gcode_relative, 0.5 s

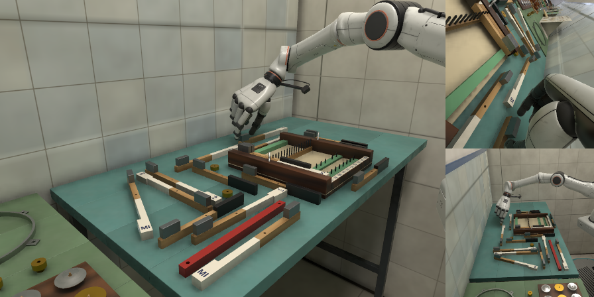R 717 -418 47, 34 -14 -93, 37 93 0, 33, tips 22 29 177, 22 104 179, 9 62 105, -14 57 94, -31 55 85. Base. Camera 341 605 350, 39 -86 -31, -91 -41 -1

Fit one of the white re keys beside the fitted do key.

G91 G1 X-0.4 Y-0.5 Z-4.2 A0.0 B0.0 C0.0 S19.6
M100 (thumb) -0.1 5.9 0.0
M100 (index) 0.4 -9.8 -0.3
